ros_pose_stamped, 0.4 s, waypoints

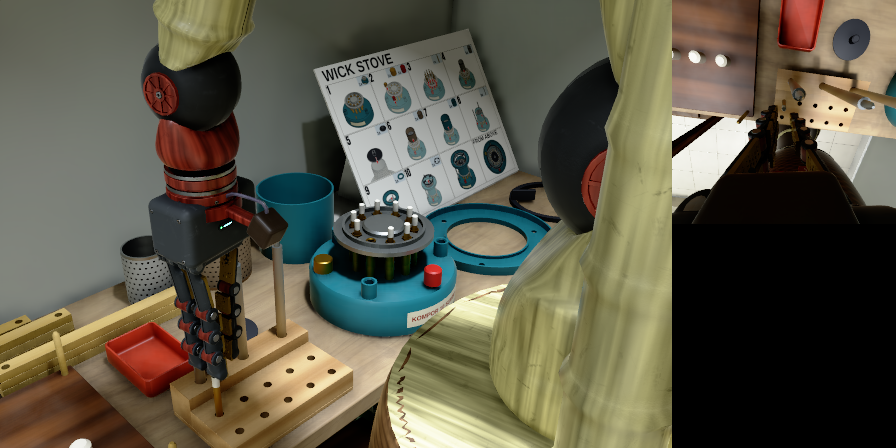R 382 78 123, 1 0 -100, 9 -100 0, 18. Camera -80 435 564, 57 -68 -46, -77 -64 -1
pose: {position: {x: 0.3822, y: 0.0778, z: 0.1234}, orientation: {x: -0.999, y: -0.043, z: -0.004, w: 0.002}}
gripper: {position: 0.0178}

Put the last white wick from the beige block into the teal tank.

pose: {position: {x: 0.3841, y: 0.0781, z: 0.0964}, orientation: {x: -0.999, y: -0.043, z: -0.003, w: 0.002}}
